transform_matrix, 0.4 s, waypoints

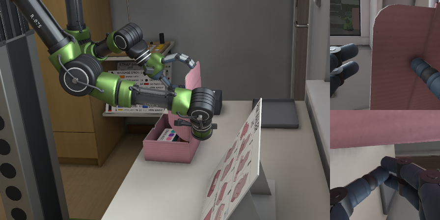R 553 17 850, -11 95 -30, 2 31 95, 0, tips 0 -4 144, 12 4 147, -12 5 146. L 507 43 1002, 96 -7 -29, -29 2 -96, 62, tips 0 40 146, 12 -39 147, -12 -39 147. Base. Camera 734 -1224 1390, -22 90 -36, 97 21 -8
right matrix: -0.994 0.024 -0.110 0.553 -0.097 0.307 0.947 0.017 0.056 0.952 -0.302 0.850; gripper: 0.000; thumb: 0.000 -0.004 0.144; index: 0.012 0.004 0.147; middle: -0.012 0.005 0.146
left matrix: -0.072 -0.287 0.955 0.507 -0.997 0.024 -0.068 0.043 -0.003 -0.958 -0.288 1.002; gripper: 0.062; thumb: 0.000 0.040 0.146; index: 0.012 -0.039 0.147; middle: -0.012 -0.039 0.147
base: 0.000 0.000 0.000

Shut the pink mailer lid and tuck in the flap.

right matrix: -0.994 0.025 -0.107 0.543 -0.094 0.306 0.947 0.023 0.056 0.952 -0.302 0.849; thumb: 0.000 -0.002 0.144; index: 0.012 0.001 0.145; middle: -0.012 0.004 0.146
left matrix: -0.071 -0.271 0.960 0.511 -0.997 0.024 -0.068 0.042 -0.004 -0.962 -0.272 0.974; thumb: 0.000 0.041 0.146
